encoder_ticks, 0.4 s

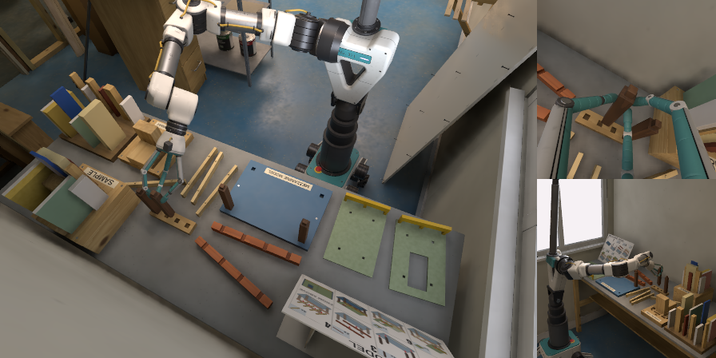R joints 126 61 -122 92 -108 36 -50, 791 -329 182, 81 7 -59, 8 -100 0, 19, tips 0 -23 199, 9 8 197, -9 8 197. Torso joints 249. Base. Camera 945 200 927, -43 -30 -85, -51 86 -5
3487,2737,663,3099,814,2460,1483,19,0,-23,199,9,8,197,-9,8,197,249,0,0,2048

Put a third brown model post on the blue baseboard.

3516,2637,703,3207,719,2581,1704,2,0,-6,195,0,-3,193,0,-2,193,249,0,0,2048
